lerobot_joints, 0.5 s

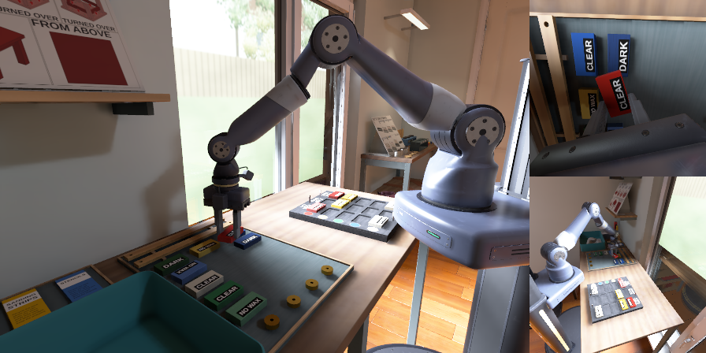R joints 11 63 64 0 52 108, 612 -104 72, 0 0 -100, -88 48 0, 39. Torso joints 578. Base. Camera 603 598 395, -12 -96 -24, -99 13 -1
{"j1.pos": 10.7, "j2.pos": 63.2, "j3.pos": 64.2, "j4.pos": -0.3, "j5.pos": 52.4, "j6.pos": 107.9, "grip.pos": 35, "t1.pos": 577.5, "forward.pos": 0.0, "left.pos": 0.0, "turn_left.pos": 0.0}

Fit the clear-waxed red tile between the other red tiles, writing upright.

{"j1.pos": 23.9, "j2.pos": 52.9, "j3.pos": 83.7, "j4.pos": -0.4, "j5.pos": 43.6, "j6.pos": 100.0, "grip.pos": 27, "t1.pos": 577.5, "forward.pos": 0.1, "left.pos": 0.0, "turn_left.pos": 0.0}
